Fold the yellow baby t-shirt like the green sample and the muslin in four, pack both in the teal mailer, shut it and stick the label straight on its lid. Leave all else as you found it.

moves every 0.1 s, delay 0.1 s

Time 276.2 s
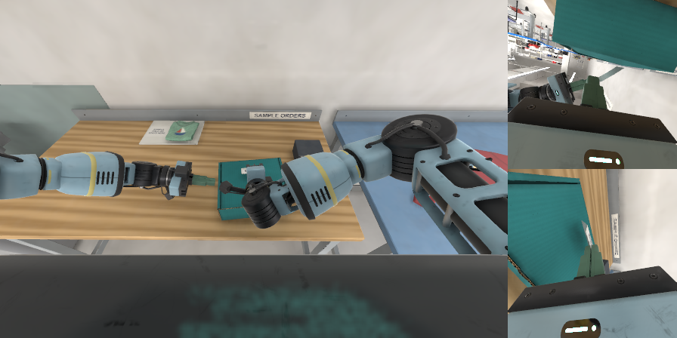C550 R501613343490550586494413550000e575554309 L470619337596526503497500600000e383554287 E500550

hold
R500501500
R500503501
R500506502500501500500
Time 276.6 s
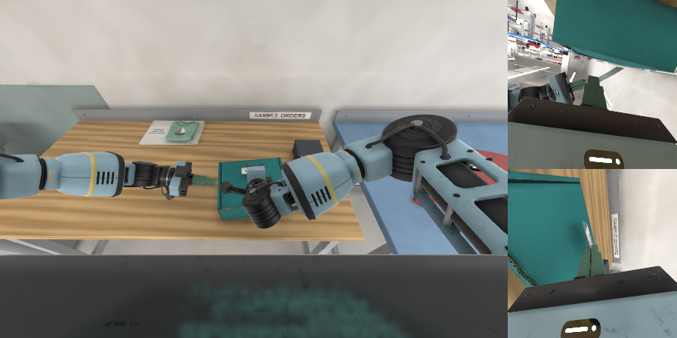C550 R501613343491550586494413550000e575555309 L470619337596526503497500600000e383554287 E500550

R499507502
R499507502
R500506502
R500507500
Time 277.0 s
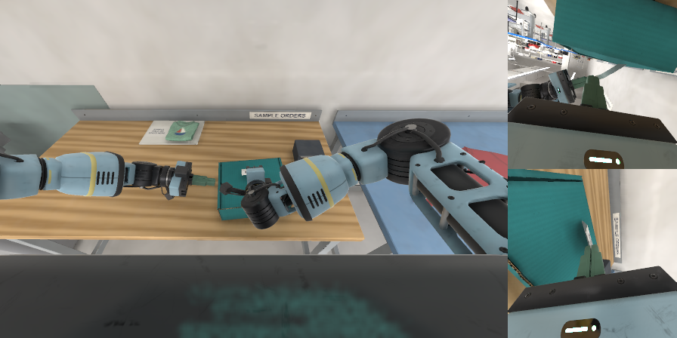C550 R500616344491550586495413550000e575557308 L470619337596526503497500600000e383554287 E500550

R501507497
R501507495
R501507495
R500508495
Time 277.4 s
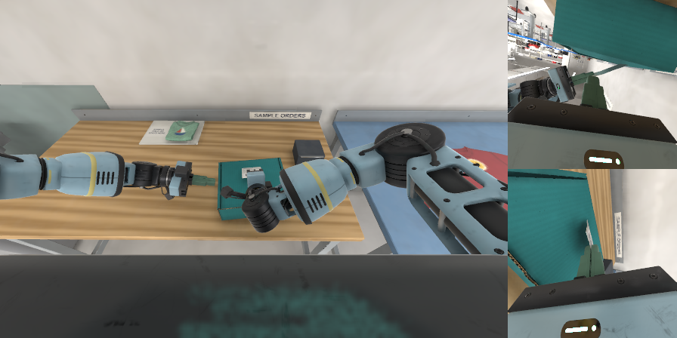C550 R501619343491550586495413550000e574559308 L470619337596526503497500600000e383554287 E500550

R500508495
R501508495
R501509495
R500508496
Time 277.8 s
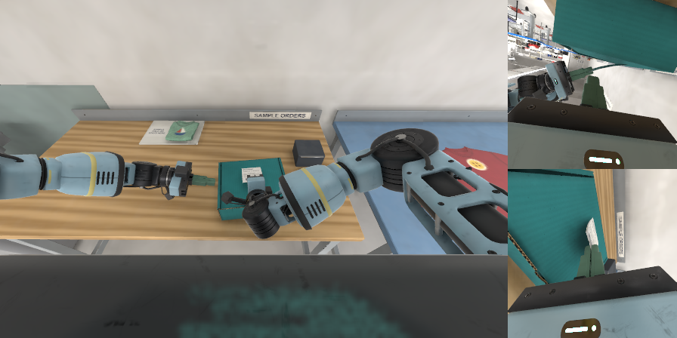C550 R501623340491550586495413550000e574562307 L470619337596526503497500600000e383554287 E500550

R500505497e497501500
R500502499
hold
hold
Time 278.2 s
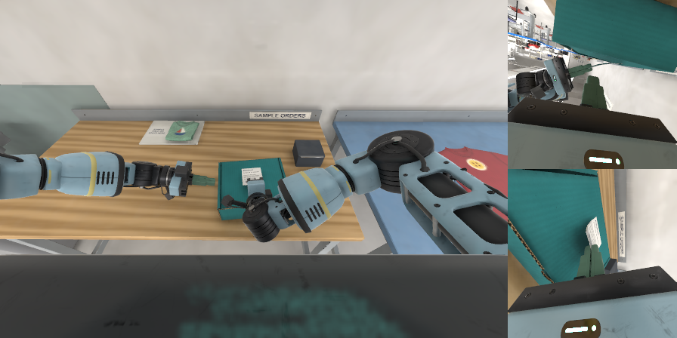C550 R501624340491550586495413550000e573562307 L470619337596526503497500600000e383554287 E500550

R500502500 L502500502
R500504500 L504501505500499502500
R500505500 L507501509500499504500
R500504499 L511501512500499506500
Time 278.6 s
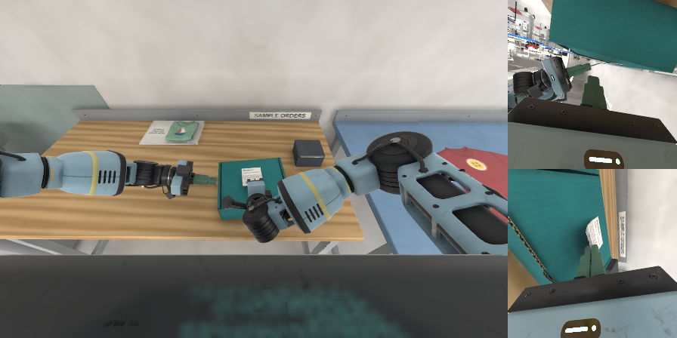C550 R501626340491550586495413550000e573563307 L472619339596529504496500600000e385553289 E500550

R500504499 L515503515499498508500
R501504500 L517504517499498509500e523484519
R501504500 L519504518499498510500e526483520
R501504500 L520504518500499510500
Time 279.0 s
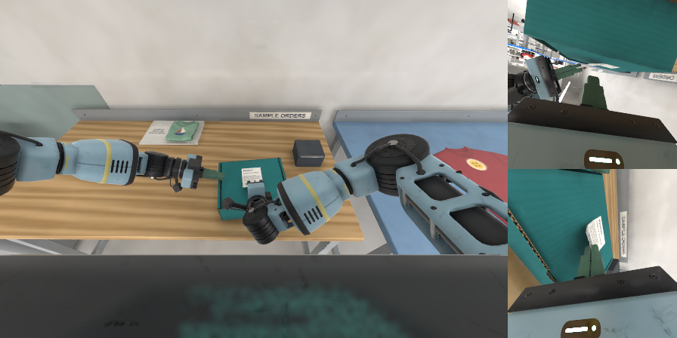C550 R501627339491550586495413550000e573564307 L479620346591541506494500600000e394547296 E500550

R500505499 L520505516499499509500
R500504499 L521504515499498509500
L522504514500498508500
R500501500 L523505514500498508500
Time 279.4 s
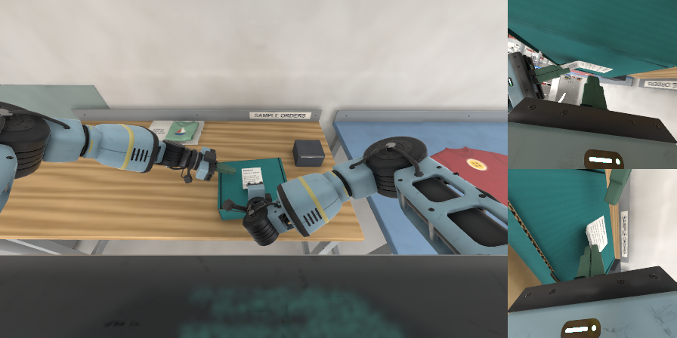C550 R501629339491550586495413550000e572566307 L489622353585552507492500600000e405543302 E500550

L522506513499498508500
L521506511500499507500
L518508507500499505500
L513510504500499503500
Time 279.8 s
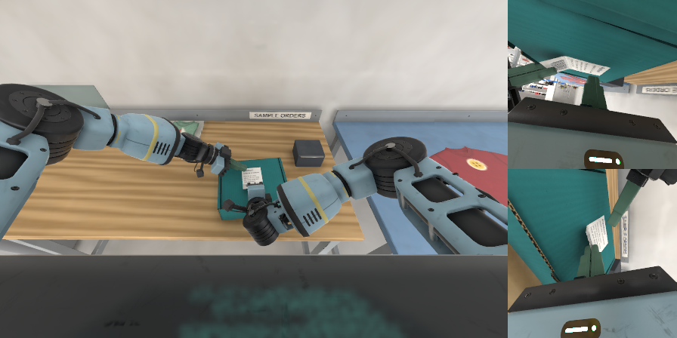C550 R501629339491550586495413550000e572566307 L498625357579561508490500599000e417541307 E500550

L508509502
L504506501
hold
hold
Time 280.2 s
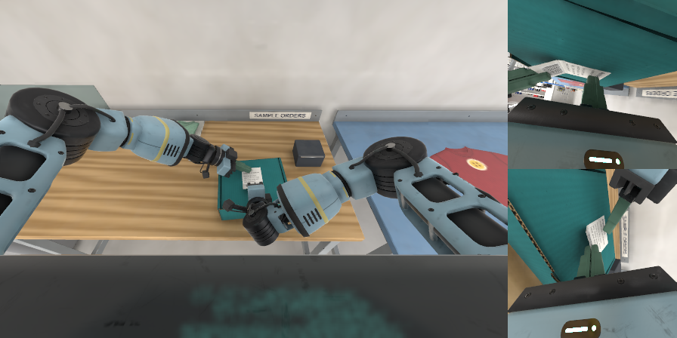C550 R501629339491550586495413550000e572566307 L500628358578561509489500599000e420543307 E500550

L500500500
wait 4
L500499500
hold
hold
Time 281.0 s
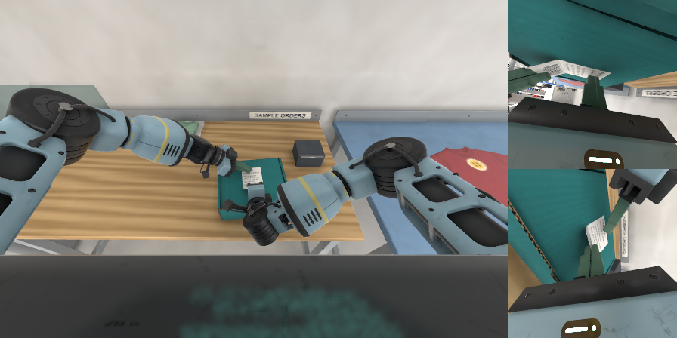C550 R501629339491550586495413550000e572566307 L500628358578561509489500599000e420543307 E500550

hold
L500502500
L500504500
L500505500
L500504500
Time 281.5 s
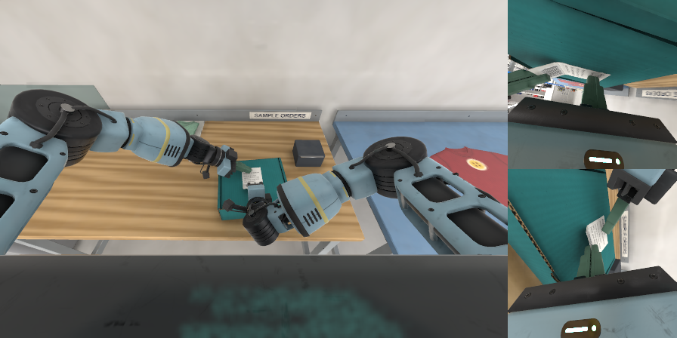C550 R501629339491550586495413550000e572566307 L500629358578561509489500599000e420544307 E500550

L500505499
L500506499
hold
hold
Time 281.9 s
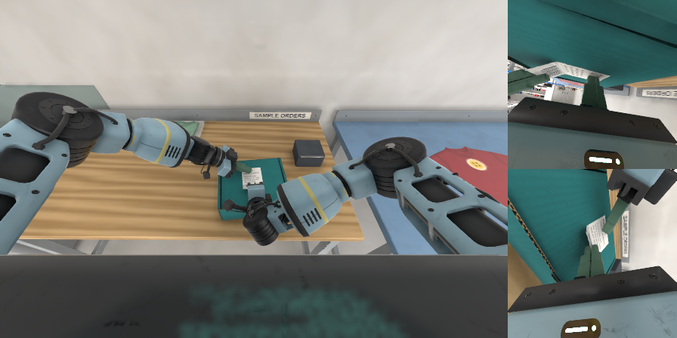C550 R501630339491550586495414550000e572566307 L500629358579561509489499599000e420545308 E500550

L499502499
L499498499
L500495495
L502493490
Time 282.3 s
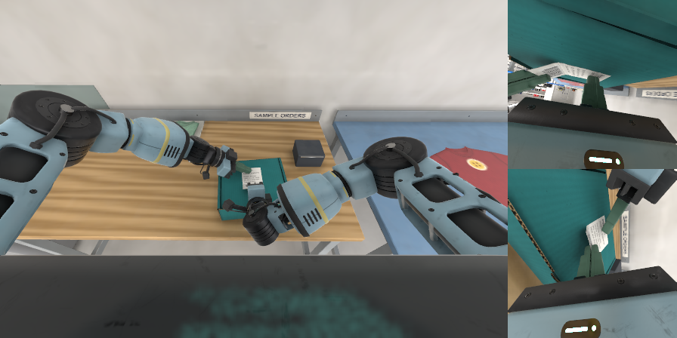C550 R501629339491550586495413550000e573566306 L500628357579561509489500599000e420543307 E500550

L502496484
L502499482
L501502484
L501504488
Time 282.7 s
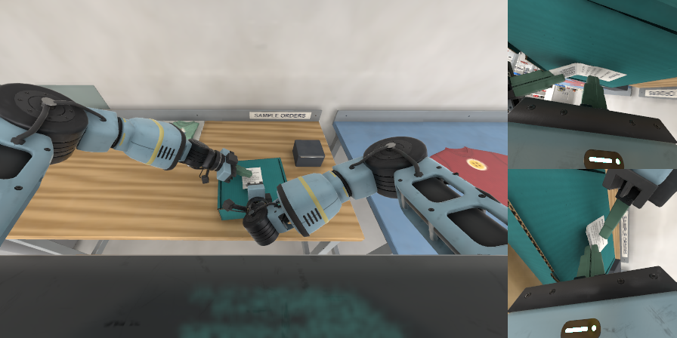C550 R501629339491550586495413550000e573566307 L501627350578561509489499599000e416541306 E500550

L500506494
L500506498
L500506500
L500506500499501501500
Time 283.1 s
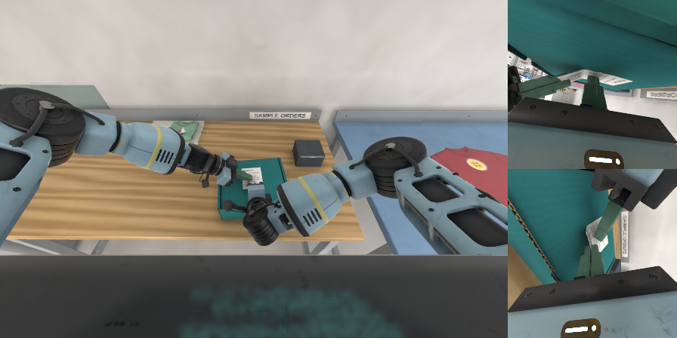C550 R501629339491550586495413550000e572566307 L501629349579561509489499599000e415543306 E500550

L500506499
hold
hold
hold
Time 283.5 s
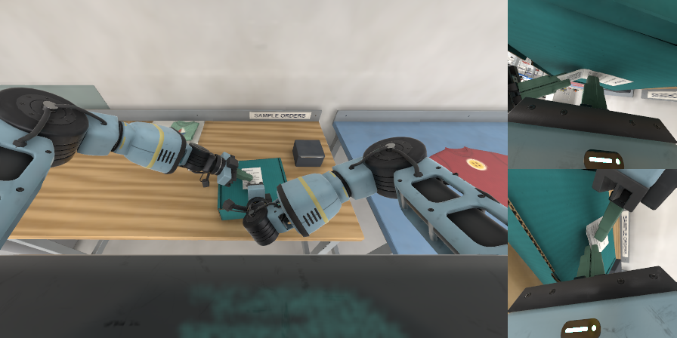C550 R501629339491550586495414550000e572566307 L501629349579561508490500599000e416543306 E500550

R500497501501500500514
R500495502
R500496502500500500500
R500497501
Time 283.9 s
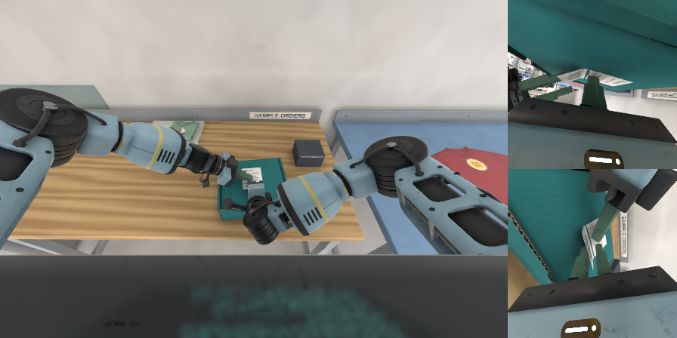C550 R501628340491550586495413549014e573565307 L501629349579561508490500599000e416543306 E500550

R500497498
R501496494
R501495492
R501494491
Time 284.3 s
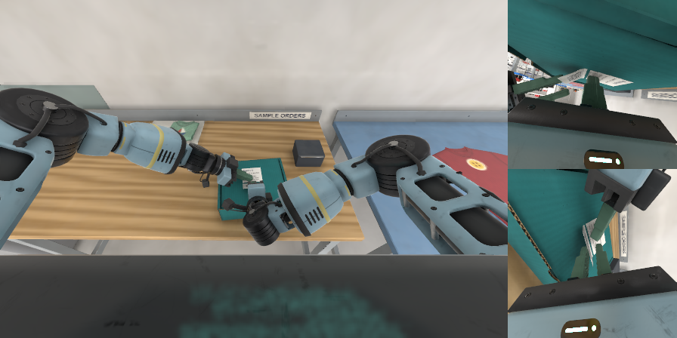C550 R501626338491550586495413550014e573565307 L501629349579561508490500599000e416543307 E500550

R501492489e498495501
R501491487500500500505
R502492490
R505494494500500500507
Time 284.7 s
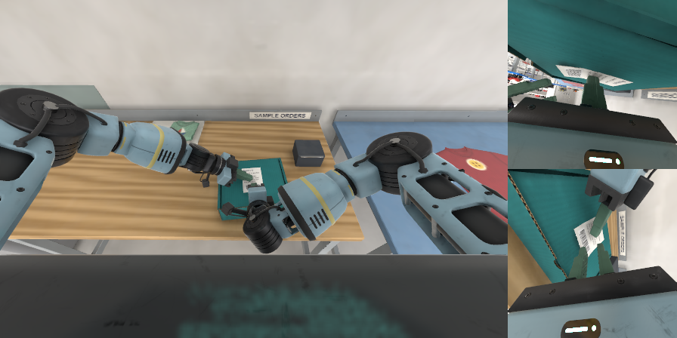C550 R502623333491550586495413550019e573563307 L501629349579561508490500599000e416543307 E500550

R510491495499500500500
R515488494499500500513
R521485494499500500500
R526484496498500500513
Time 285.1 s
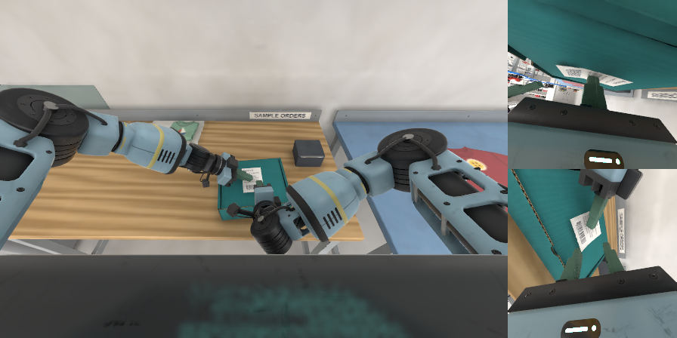C550 R508618330491551586495414551039e580560307 L501629349579561508490500599000e416543307 E500550

R529486500e530481496
R531488505498500499514
R532490508
R534492510498500500513
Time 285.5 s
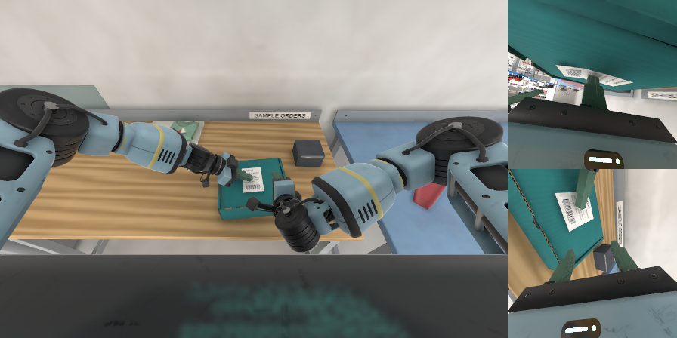C550 R522612331491553584494415553066e594552304 L501629349579561508490500599000e416543307 E500550

R534493511e537483485
R534494512499500500500e535483483
R533496513498500499500e534485481
R533496513e533487479
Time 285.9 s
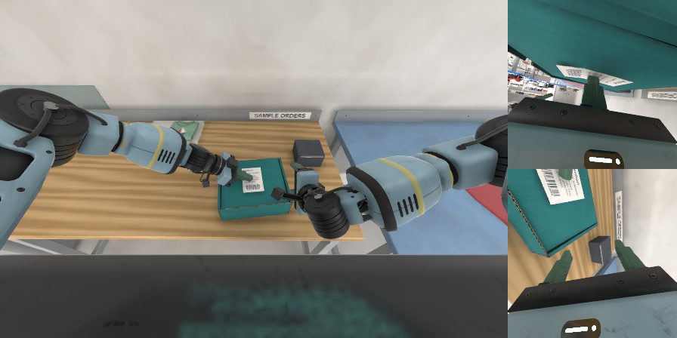C550 R536610336491555583494417555079e610545297 L501629349579561508490500599000e416543307 E500550

R533497513499500500500e532493476
R531498514499500500500e533501473
R527499513e526502477
R521500510499500500500
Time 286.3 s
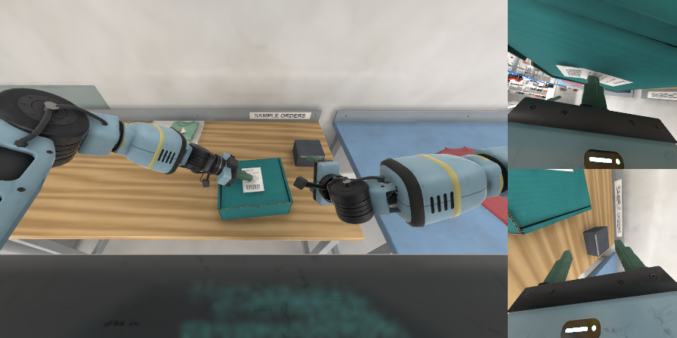C550 R549609342491557582494418556079e623544287 L501629349579561508490500599000e416543307 E500550

R514500507
R508500505
R504500503
hold
